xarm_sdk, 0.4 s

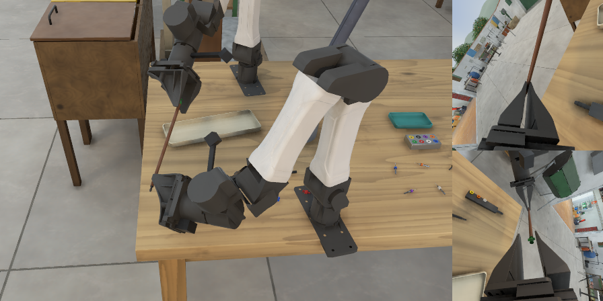R 338 87 191, 45 73 -51, 54 23 81, 28. L 410 220 112, 72 -63 -30, -55 -24 -80, 6. Camera 452 842 708, -21 -73 -64, -97 25 4
right.set_servo_cartesian([337.8, 87.0, 191.0, 122.2, -17.1, 137.7])
right.set_gripper_position(317)
left.set_servo_cartesian([409.5, 219.5, 112.0, -110.7, -30.8, -120.2])
left.set_gripper_position(64)

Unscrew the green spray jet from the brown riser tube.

right.set_servo_cartesian([339.0, 88.2, 194.6, 121.2, -15.4, 138.9])
right.set_gripper_position(103)
left.set_servo_cartesian([409.2, 219.3, 111.7, -110.6, -30.3, -120.5])
left.set_gripper_position(0)
